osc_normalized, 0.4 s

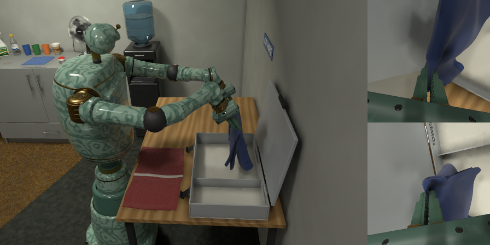R 672 -118 301, 58 -3 -81, -81 0 -58, 4. L 669 78 297, 58 -2 -81, -81 0 -58, 7. Base. Camera 561 -1223 997, -10 85 -52, 100 9 -5

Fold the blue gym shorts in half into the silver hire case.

[0.263, 0.002, -0.217, 0.004, -0.129, -0.003, 0.90, 0.260, -0.002, -0.220, -0.002, -0.131, -0.006, 0.92, 0.000, 0.000, 0.000]
